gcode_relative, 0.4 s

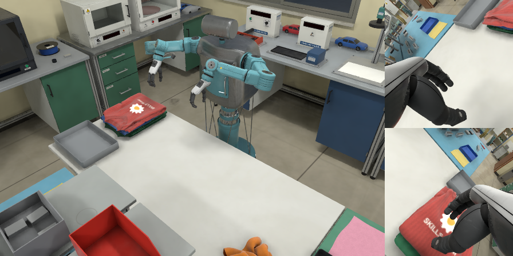R 500 -182 253, -7 -1 -100, 99 14 -7, 50, tips 15 14 125, 21 79 126, 4 79 126. L 500 177 252, -6 1 -100, -99 14 7, 50, tips 15 -14 125, 21 -79 126, 4 -79 125. Base. Camera 1570 1225 1204, -55 -58 -60, -70 72 -4

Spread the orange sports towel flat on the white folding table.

T1 G91 G1 X0.0 Y0.0 Z0.0 A0.0 B0.0 C0.0 S49.8
T2 G91 G1 X0.0 Y0.0 Z0.0 A0.0 B0.0 C0.0 S50.0
M100 (base) 10.0 119.4 0.2
